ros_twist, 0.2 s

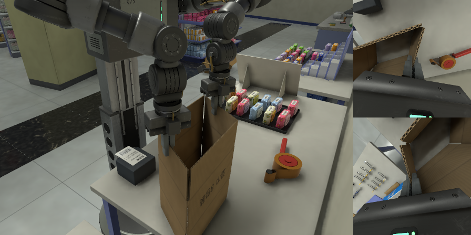R 529 -256 1083, 0 0 -100, 34 94 0, 3. L 478 21 1083, 0 0 -100, 34 94 0, 3. Base. Camera 931 -617 1494, -62 61 -49, 70 72 0

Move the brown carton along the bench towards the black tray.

right_twist: {linear: {x: 0.002, y: -0.001, z: 0.081}, angular: {x: 0.00, y: 0.00, z: 0.00}}
right_gripper: {position: 0.000}
left_twist: {linear: {x: 0.000, y: -0.001, z: 0.081}, angular: {x: 0.00, y: 0.00, z: 0.00}}
left_gripper: {position: 0.000}
cmd_vel: {linear: {x: 0.000, y: 0.000}, angular: {z: 0.00}}
